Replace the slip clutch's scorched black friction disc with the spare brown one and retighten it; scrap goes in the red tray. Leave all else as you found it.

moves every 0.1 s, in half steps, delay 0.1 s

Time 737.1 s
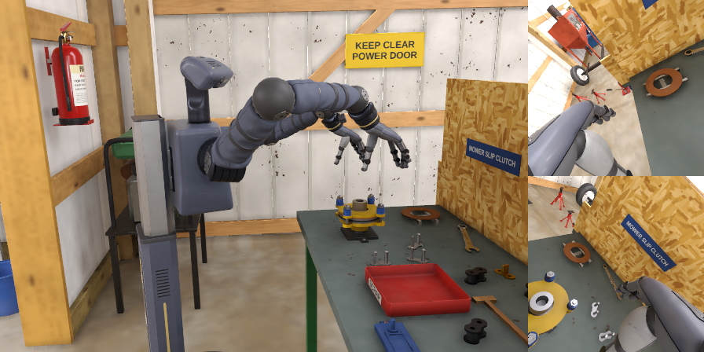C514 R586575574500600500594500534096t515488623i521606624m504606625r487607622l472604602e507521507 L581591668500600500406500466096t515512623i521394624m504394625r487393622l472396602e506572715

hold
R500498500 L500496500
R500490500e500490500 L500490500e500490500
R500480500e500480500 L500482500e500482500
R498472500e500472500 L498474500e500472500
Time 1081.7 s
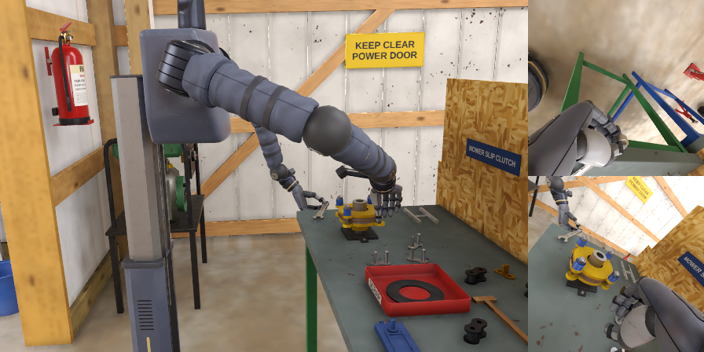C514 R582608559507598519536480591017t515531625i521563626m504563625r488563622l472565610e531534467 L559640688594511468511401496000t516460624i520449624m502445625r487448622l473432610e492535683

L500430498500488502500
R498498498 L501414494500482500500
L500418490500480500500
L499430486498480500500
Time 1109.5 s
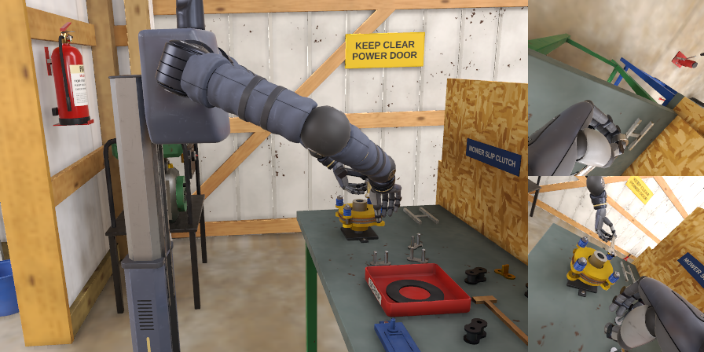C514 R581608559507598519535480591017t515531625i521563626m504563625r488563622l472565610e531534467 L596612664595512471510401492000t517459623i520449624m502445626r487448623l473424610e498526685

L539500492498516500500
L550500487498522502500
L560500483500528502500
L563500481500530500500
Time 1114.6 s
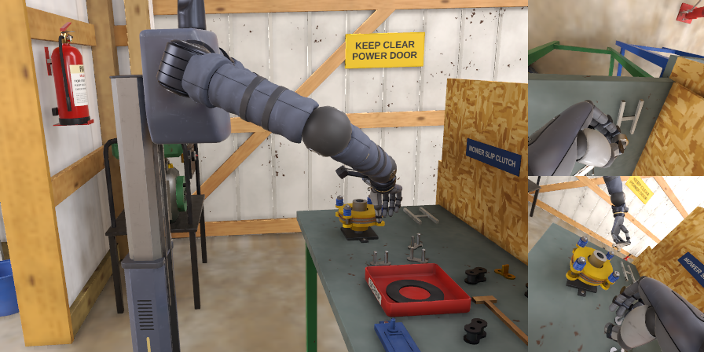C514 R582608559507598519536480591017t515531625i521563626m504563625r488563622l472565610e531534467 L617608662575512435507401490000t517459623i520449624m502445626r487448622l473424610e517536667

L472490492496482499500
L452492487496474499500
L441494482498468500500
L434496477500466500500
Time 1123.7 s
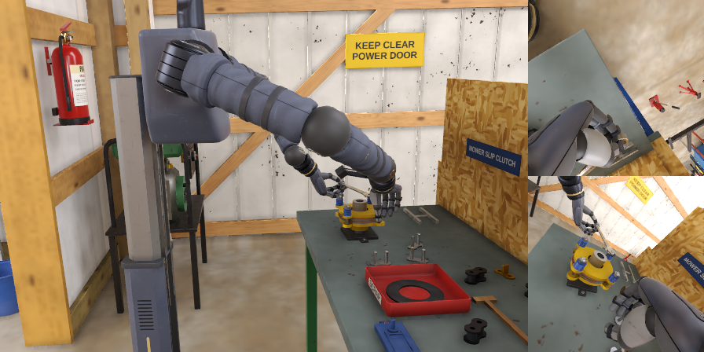C514 R581608559507598519535480591017t515531625i521563626m504563625r488563622l472565610e531534467 L570612660596510525511401498000t517459623i520449624m502445626r487448623l473424610e497523685

L482496514
L477494525
L477486527
L484476522
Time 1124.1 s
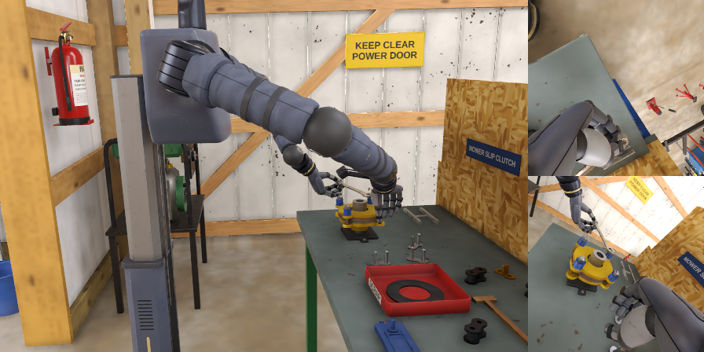C514 R582608558507598519536479591017t515531625i521563626m504563625r488563622l472565610e531534467 L568611663595510529511401498000t517459623i520449624m502445626r487448622l473424610e495522687

L494482509
L500492498
hold
hold
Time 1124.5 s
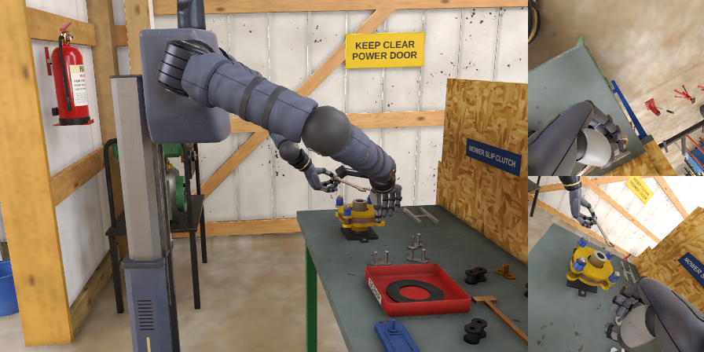C514 R581608559507598519535480591017t515531625i521563626m504563625r488563622l472565610e531534467 L565608666595510529511401499000t517459623i520449624m502445626r487448622l473424610e491520689

L501494496502492498500
L502488489502482498500
L504490479502474500500
L504494469500468500500
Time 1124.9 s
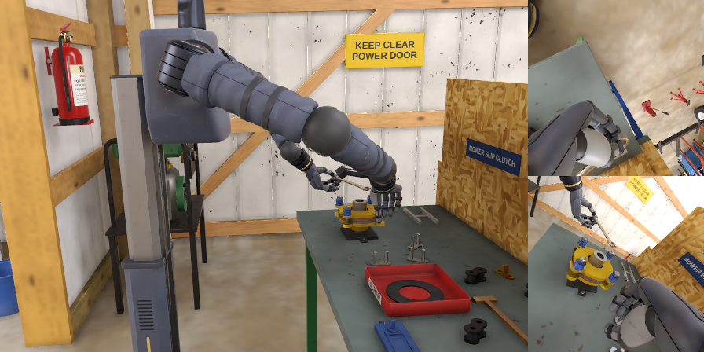C514 R581608559507598519535480591017t515531625i521563626m504563625r488563622l472565610e531534467 L566607665594509534510401498000t517459623i520449624m502445626r487448622l473424610e493521688

L495498458500464500500
L485500450500462498500e559532459
L473500438500462498500
L461498429500464500500
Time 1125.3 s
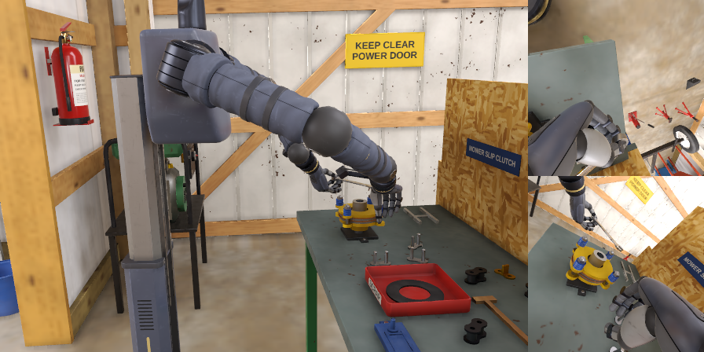C514 R582608559507598519536480591017t515531625i521563626m504563625r488563622l472565610e531534467 L565606658583509556511401500000t517459623i520449624m502445626r487448622l473424610e505527680

L449500421500466500500
L442500416500468498500
L438498417500472498500
L436498419500474500500
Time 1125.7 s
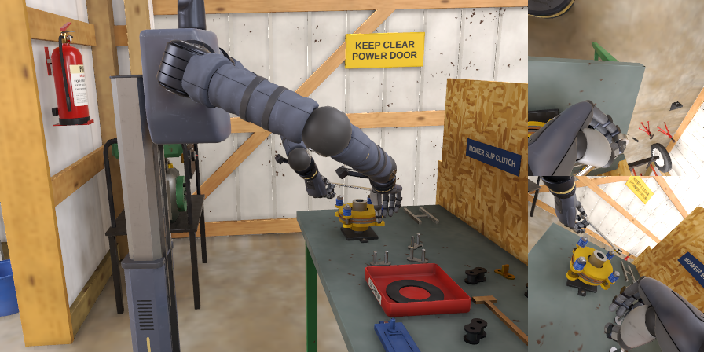C514 R582608559507598519535480591017t515531625i521563626m504563625r488563622l472565610e531534467 L553606641563509577510401503000t517459623i520449624m502445626r487448622l473424610e515538668

L434500420500476500500e526546431
L434502420500478500500e559510412
L435500422500478498500e584478393
L437496423502478498500e576474386
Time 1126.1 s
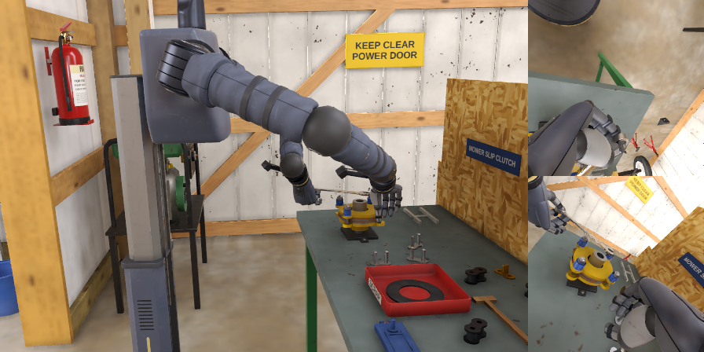C514 R581608559507598519535480591017t515531625i521563626m504563625r488563622l472565610e531534467 L538606624548510587511401505000t517459623i520449624m502445626r487448622l473424610e523546652

L437498423500478500500e551488391
L435500424500480500500e532500397
L433502426500480498500e516508403
L438504429500482498500e504514413
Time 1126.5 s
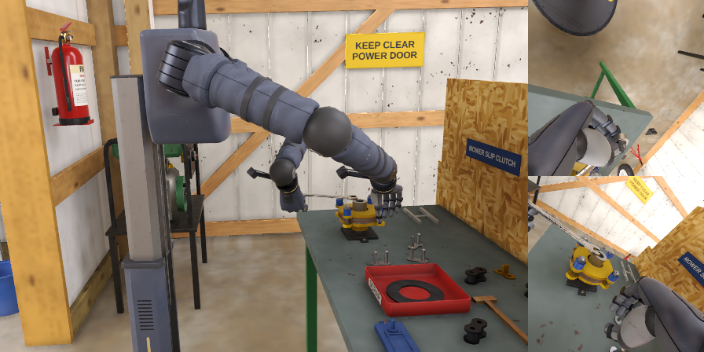C514 R582608558507598519536480591017t515531625i521563626m504563625r488563622l472565610e531534467 L523606607534509594509401506000t517459623i520449624m502445626r487448622l473424610e535543628

L451510443498484500500e494518434
L465514458498488500500e491520455
L481510479
L495504495
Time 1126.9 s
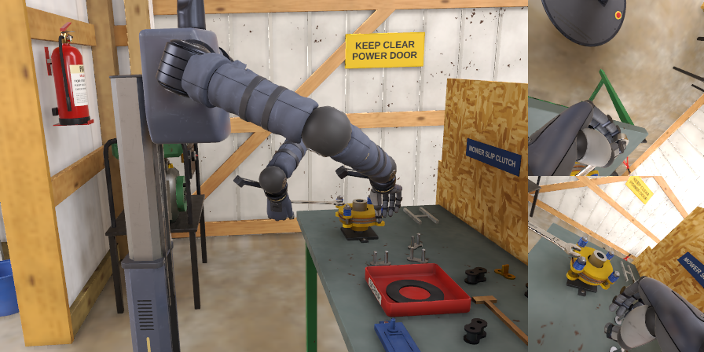C514 R581608559507598519536480591017t515531625i521563626m504563625r488563622l472565610e531534467 L512607595524509597508401507000t517459623i520449624m502445626r487448622l473424610e535547613

hold
hold
L509510502500500498500
L517520503
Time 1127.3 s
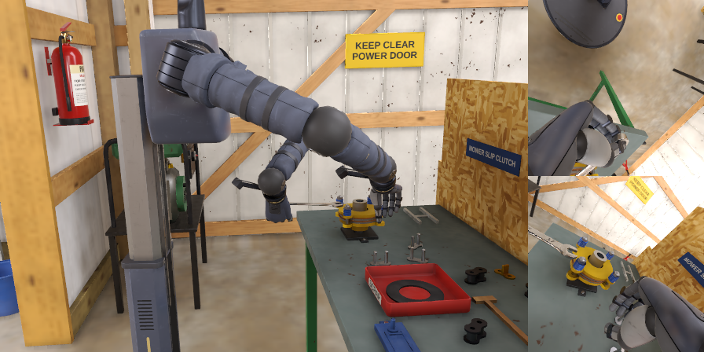C514 R581608559507598519535480591017t515531625i521563626m504563625r488563622l472565610e531534467 L511608593523509597508401507000t517459623i520449624m502445626r487448622l473424610e534547612

L521516504
L523508503
L523502503
L521500504
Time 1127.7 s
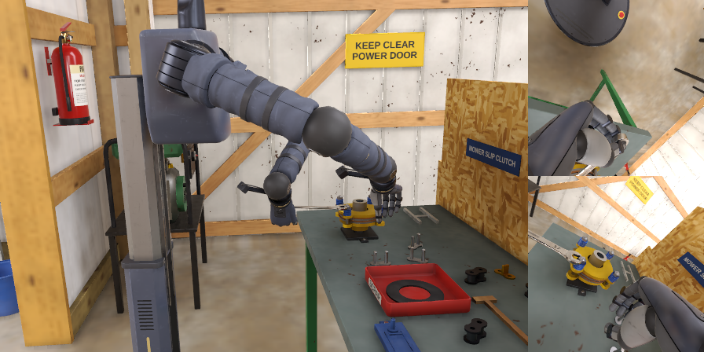C514 R582608559507598519536480591017t515531625i521563626m504563625r488563622l472565610e531534467 L515612594523509597508401507000t517459623i520449624m502445626r487448622l473424610e534547613

hold
L504498501
hold
hold
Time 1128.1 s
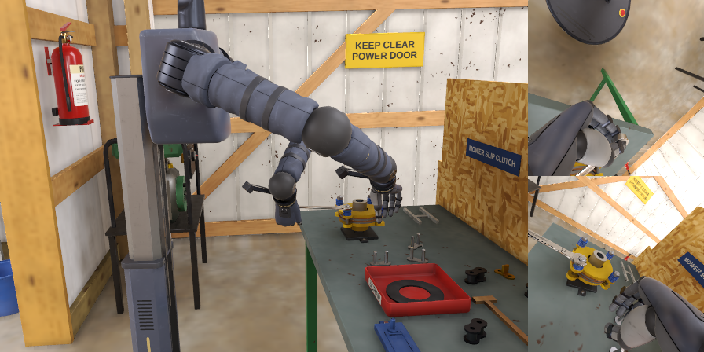C514 R582608559507598519536480591017t515531625i521563626m504563625r488563622l472565610e531534467 L518612594523509597508401507000t517459623i520449624m502445626r487448622l473424610e535546614

L499500515500510498500
L501500533500520498500
L506498548500530500500
L510498557500536500500
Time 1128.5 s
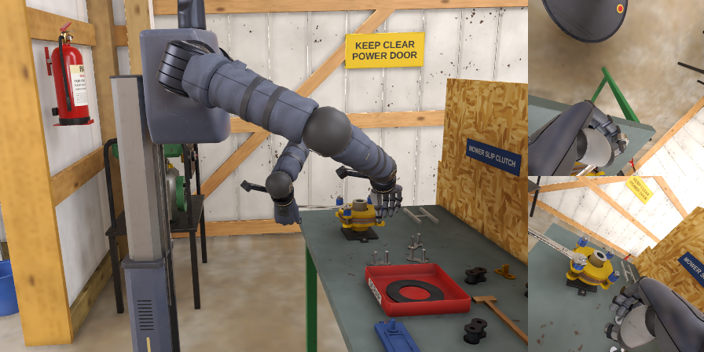C514 R582608559507598519536480591017t515531625i521563626m504563625r488563622l472565610e531534467 L519612598530509595508401507000t517459623i520449624m502445626r487448622l473424610e536545616

L515500562500536498500
L519500561500536500500
L525500560500538500500e504476546
L528500557500538500500e500478551
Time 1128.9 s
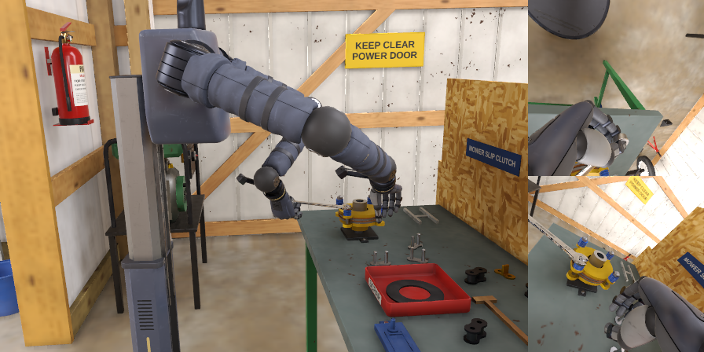C514 R581608559507598519535479591017t515531625i521563626m504563625r488563622l472565610e531534467 L522612610554509583510401504000t517459623i520449624m502445626r487448622l473424610e538540623

L532500557500538498500
L538500553500538498500e498470558
L541500551500538500500e478482590
L547500549500538500500e461486614
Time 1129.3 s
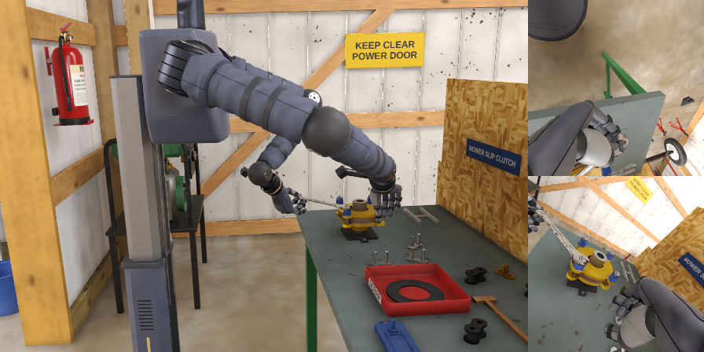C514 R581608558507598519535479591017t515531625i521563626m504563625r488563622l472565610e531534467 L529612620576509564511401501000t518459623i520449624m502445626r487448622l473424610e538535634

L551500547500538498500e453480616
L554500544500538498500e447472609
L557498539500538500500e443466600
L558498533500538500500e445462587
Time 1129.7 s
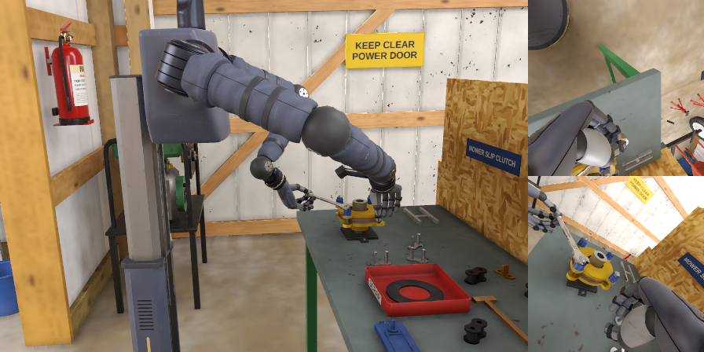C514 R581608559507598519535479591017t515531625i521563626m504563625r488563622l472565610e531534467 L538612628590509544511401499000t517459623i520449624m502445626r487448622l473424610e528531657

L552498526500532498500e454466565
L545498519500524498500e466472544
L531500512500514500500e481482524
hold
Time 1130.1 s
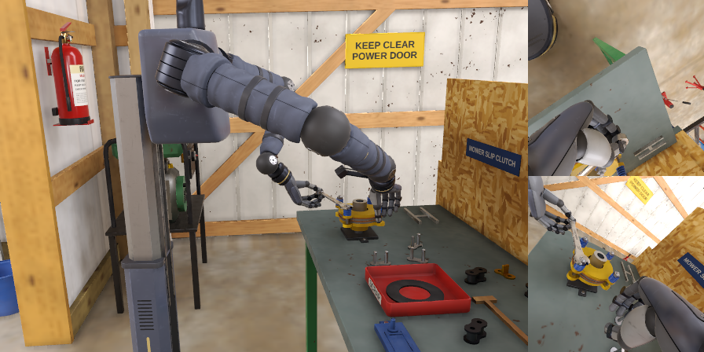C514 R581608559507598519535480591017t515531625i521563626m504563625r488563622l472565610e531534467 L547612633598509520510401496000t517459623i520449624m502445626r487448623l473424610e518525671

hold
hold
L504500499498494498500
L497500495498488498500e496516499
